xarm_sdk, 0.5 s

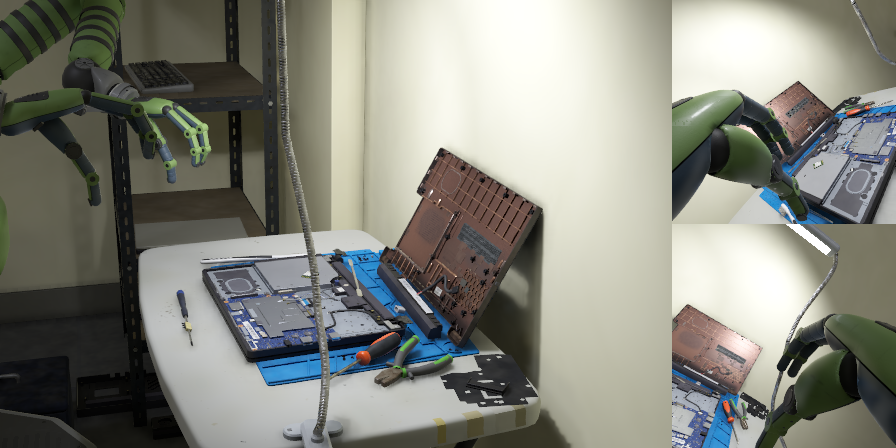R 378 -549 300, 64 0 -77, 77 0 64, 74, tips 15 -4 144, 23 85 144, 6 85 144. L 498 -133 194, 41 -34 -85, -68 51 -53, 50, tips 15 -8 146, 23 -73 144, 6 -73 143. Camera 355 -1687 597, 25 92 -31, 97 -26 0
right.set_servo_cartesian([378.5, -549.5, 300.4, 140.2, 0.2, 90.1])
right.set_gripper_position(536)
right.move_thumb(14.8, -4.1, 144.2)
right.move_index(23.1, 85.3, 143.8)
right.move_middle(6.2, 85.4, 143.9)
left.set_servo_cartesian([497.8, -132.6, 193.6, -148.1, -1.2, -127.7])
left.set_gripper_position(360)
left.move_thumb(14.7, -8.0, 146.0)
left.move_index(23.1, -72.9, 143.7)
left.move_middle(5.8, -73.1, 143.4)

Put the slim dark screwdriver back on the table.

right.set_servo_cartesian([379.0, -549.6, 300.1, 140.2, 0.2, 90.1])
right.set_gripper_position(538)
right.move_thumb(14.9, -4.3, 144.2)
right.move_index(23.0, 85.5, 143.8)
right.move_middle(6.2, 85.6, 143.9)
left.set_servo_cartesian([498.5, -129.3, 194.9, -147.6, -1.3, -128.3])
left.move_thumb(14.7, -7.7, 145.7)
left.move_index(23.0, -72.8, 143.6)
left.move_middle(5.8, -73.6, 143.5)
